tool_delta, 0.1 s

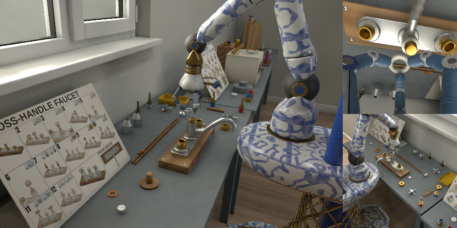R 88 406 1020, -1 100 2, -68 0 -73, 29, tips 0 -24 133, 20 11 133, -19 11 132. Base. Camera 556, 2 38 92, 100 -5 0

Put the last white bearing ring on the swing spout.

R510517501500501499485t500506497i492495496m506494496 B500500500
